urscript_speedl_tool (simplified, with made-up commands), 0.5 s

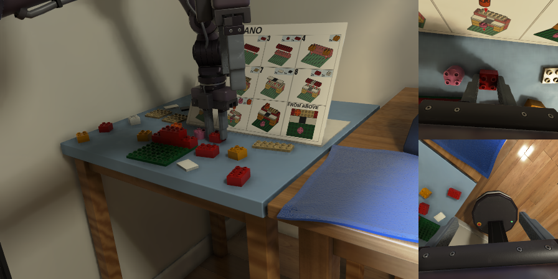R 24 118 588, 0 100 0, 6 0 -100, 110. L -12 346 963, 0 100 -1, 80 0 -61, 30. Base. Camera 1129, -3 35 94, 100 9 0

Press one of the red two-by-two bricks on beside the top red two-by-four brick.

right: speedl(in_tool([-0.001, 0.000, 0.000, 0.00, 0.00, 0.00]), a=5)
right: rq_move(0)
left: speedl(in_tool([-0.035, -0.017, -0.056, 0.01, 0.01, 0.93]), a=5)
left: rq_move(255)
set_base([0.000, 0.000, 0.000])
